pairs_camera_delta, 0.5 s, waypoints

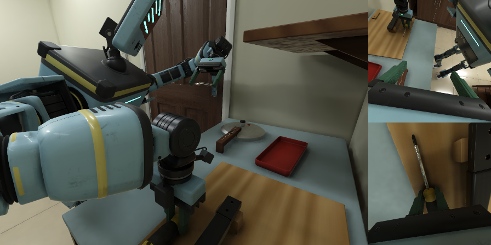R -15 218 359, 0 96 30, 78 18 -60, 26. L 78 -167 696, -45 86 -25, -75 -20 63, 110. Base. Camera 349, -3 -94 -33

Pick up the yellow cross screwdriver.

R: position x=+0 y=-70 z=-10 rotation rx=+1.2 ry=-8.6 rz=-5.4 grip=-26 | L: position x=+0 y=+1 z=+0 rotation rx=-0.4 ry=+0.0 rz=+0.2 grip=-52 | base forward=+0 left=+0 turn_left=+0.0
